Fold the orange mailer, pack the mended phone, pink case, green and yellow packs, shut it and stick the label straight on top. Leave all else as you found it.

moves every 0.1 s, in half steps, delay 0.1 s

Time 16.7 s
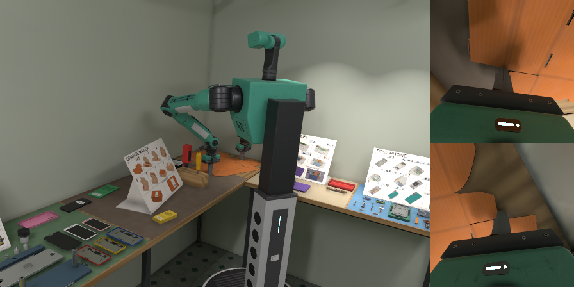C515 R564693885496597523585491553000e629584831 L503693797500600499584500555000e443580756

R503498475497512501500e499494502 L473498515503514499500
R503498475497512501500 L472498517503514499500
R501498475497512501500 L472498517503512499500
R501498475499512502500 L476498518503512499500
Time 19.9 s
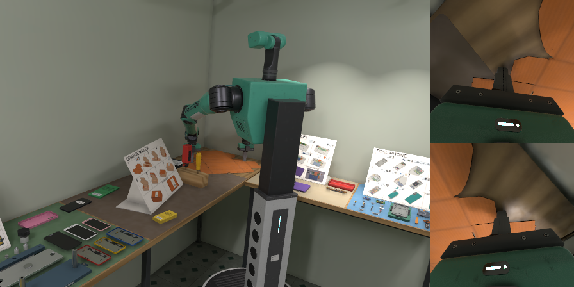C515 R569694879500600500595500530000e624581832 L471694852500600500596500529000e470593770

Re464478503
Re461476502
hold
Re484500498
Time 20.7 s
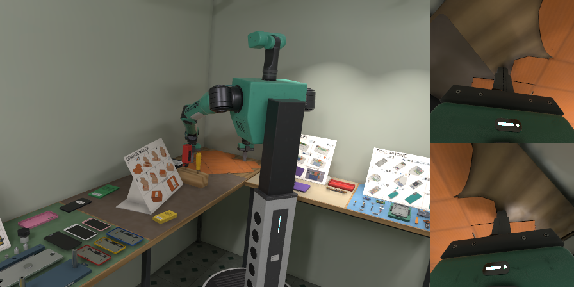C515 R569694879500600500595500530000e618574833 L471694852500600500596500529000e470593770

R490502505e485520494 L520504510
R487502501e495524496 L519502505499500502500
R493498497e505518498 L516498504
R493490497500500500500e505510498 L513492501
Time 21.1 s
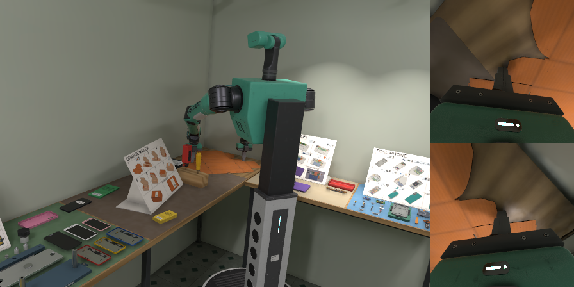C515 R567694879504600501596496528000e616576832 L473694853496600499596504528000e476594772

R491478495501500498500e502500501 L515478499501500503500
R487464490502500494500e499494502 L516466498500502506500
R481456488504500491500e491492501 L522458498498502510500
R475454488505500487500e481494499 L528456500498500512500
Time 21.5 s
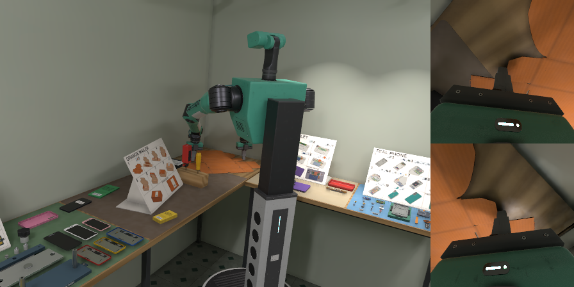C515 R567690880508600502596491528000e618574833 L474689854491600498596509527000e473589773

R468458488505500487500e473500498 L535458505496500511500
R468468488501500492500e482510495 L533468504497500507500
R493486495496500509500e529520498 L508486497504500491500
R524508505492500527500e566524500 L478510489509502471500
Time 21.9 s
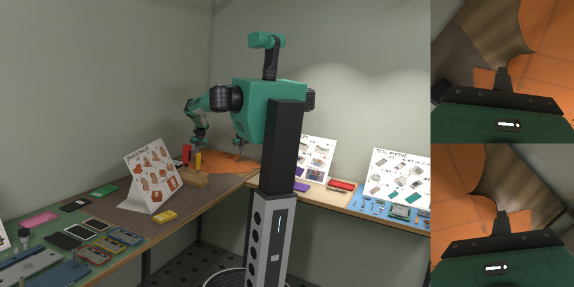C515 R563681879517598505595482527000e615572833 L478681855483598495594518527000e475584775

R537526510492500527500e563530497 L465530484520502460500
R529530507495500518500 L471536487529502453500
R508534497498500510500 L490538492530502451500
R490528494 L511530500526502456500
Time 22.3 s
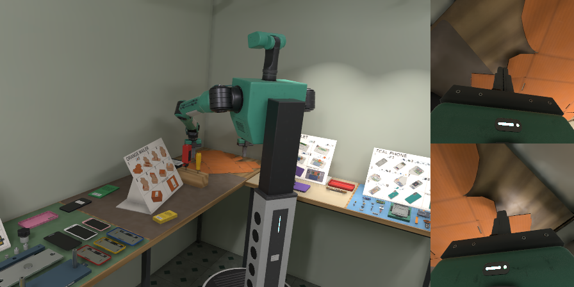C515 R569688880501600500596499528000e628579832 L473688853514598511595483526000e457592763

R488516493 L525506503517502468500
L530480505509502482500e501510496
R499498497 L545462511503502493500e506482511
L560458512499500502500
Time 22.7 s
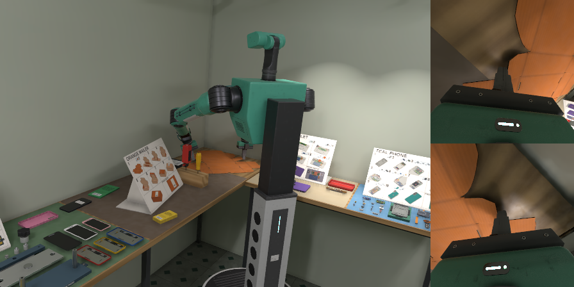C515 R567691880500600500596500528000e626581832 L477688855534592520590462522000e455594760

L571472517495498513500
R499498497500500504500 L578488520494498521500
R497500497501500520500 L574508518495500519500
R497502497498500538500 L563524516494500515500
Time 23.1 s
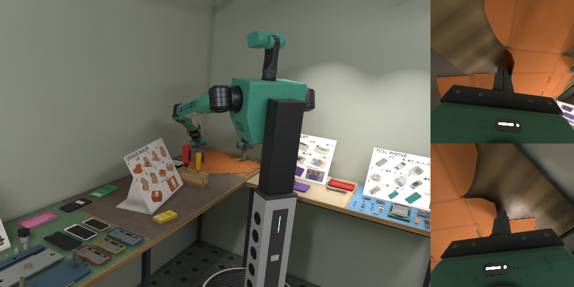C515 R566691880497600500596503528000e629582831 L492683859524595518593472524000e464590768

R497500497495498545500 L551540511496498509500
R495498496494498543500 L540546507498498506500
R488486493494498532500 L521534502
R476472491496498520500 L505516498
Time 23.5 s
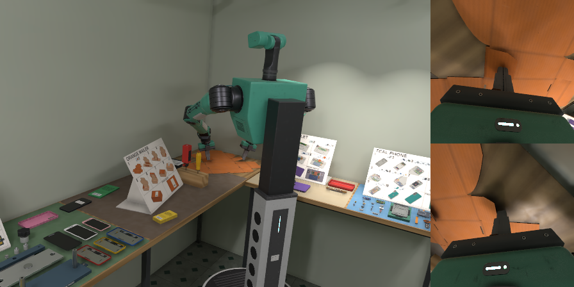C515 R566691879467594497590533528000e642588828 L502691862517597515594479525001e477595772

R458464486e488486508
R444462483499500497500e469472514 L504516495
R431472480503502486500e442468518
R422490474507502477500e414476516
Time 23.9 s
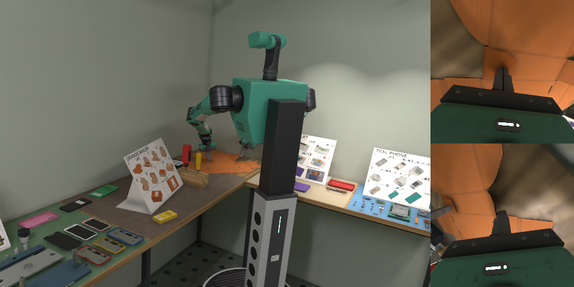C515 R557684877463593496589537528000e637583830 L502691862517597515595479525001e478595772

R428510476506500479500e407494507
R439528481504500484500
R453542484502502490500 L504516495
R463548486500500494500
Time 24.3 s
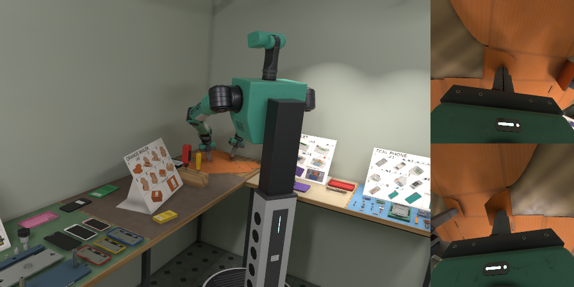C515 R542687872476597500593523529000e620585830 L502691862517597515594479525001e478595772

R479530492
R497506497501500498500 L502510494498500499500
R521476506497500490500 L483484489488500504500
R549448512492500482500 L458456481479500509500e499468514
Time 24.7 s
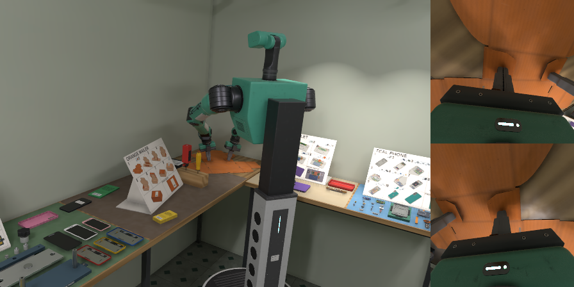C515 R539692871480598499594520529000e616585830 L502691862517598513595480526000e479595773

R576448519495502485500e537458514 L429448473484500509500e464460503
R593468508500500489500e558466512 L416462457493500508500e434468483
R592488473501500492500e568472507 L432486426497500507500e409472465
R577502435503500493500e565474504 L466502401498500506500e406472455
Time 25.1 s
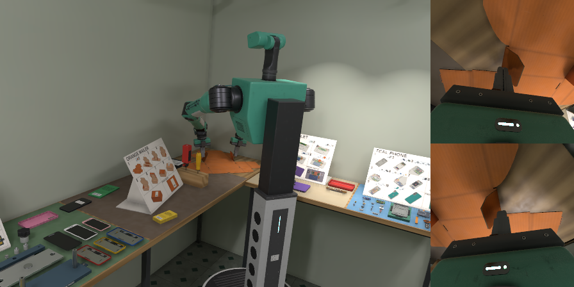C515 R556684874490599497595511528000e629576833 L487683855510599503596489528000e463585769

R571510412503500493500e562476500 L487510385498500506500
R566512401500500494500e552478499 L498512377498500506500
R565512399500500494500e557500492 L503512377497500507500
R567512399501500492500e563514486 L501512376495500507500
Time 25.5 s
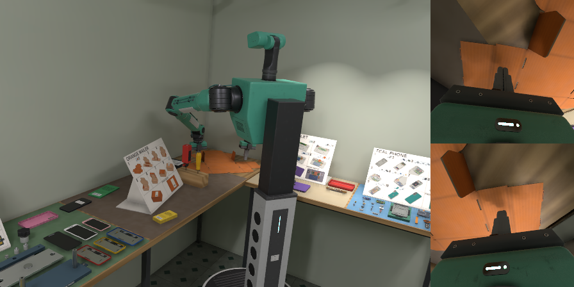C515 R571686854495600499596506528000e644571832 L484686830505600502596495527000e445578758

R568514398501500492500 L503514377496500505500
R560512405502500494500e557522481 L504512386498500506500
R536508441e538524485 L500508427
R512502481e511512494 L499502474
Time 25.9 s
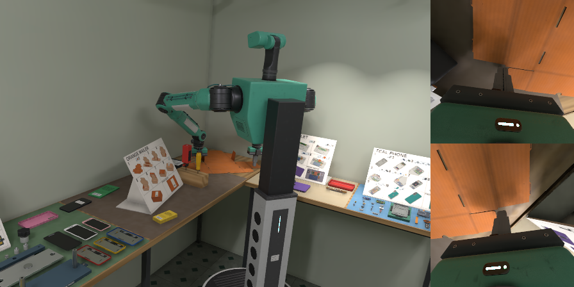C515 R584689833499600500596501528000e657575828 L484689805500600501596500527000e436575750

hold
hold
hold
hold
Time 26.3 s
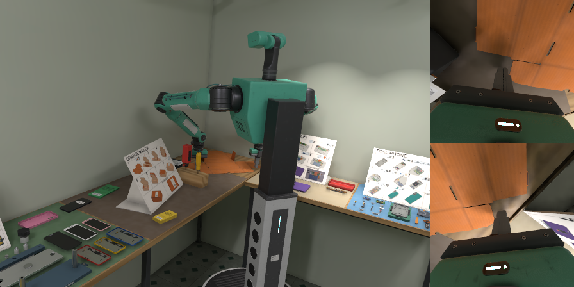C515 R584689833499600500596501528000e657575828 L484689804500600501596500527000e436575750

L503496497
hold
hold
hold
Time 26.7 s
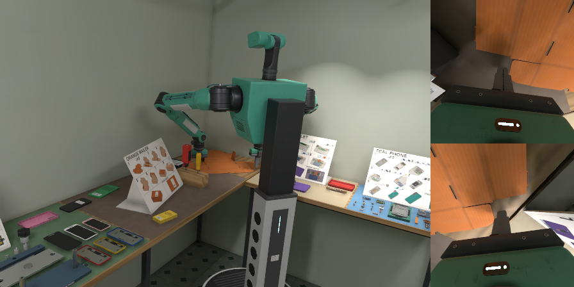C515 R585689833499600500596501528000e657575828 L484689804500600501596500527000e436575750

hold
hold
R497518492501500496500 L505518498499500504500
R491536490503500493500 L509534499497500507500
R485528490 L514528503
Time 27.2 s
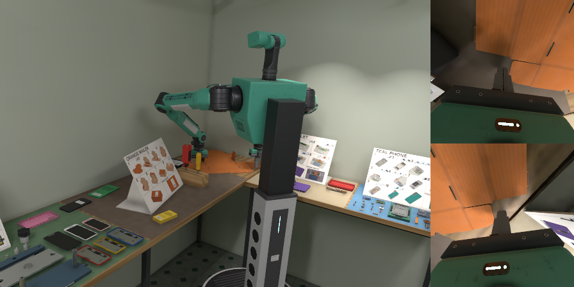C515 R584691833500600500596500528000e655576828 L485690804499600500596501528000e437576751

R484510492501500498500 L516510504
R483502493500500500500 L516504504
R485502494 L516502504
R489498496 L514498503
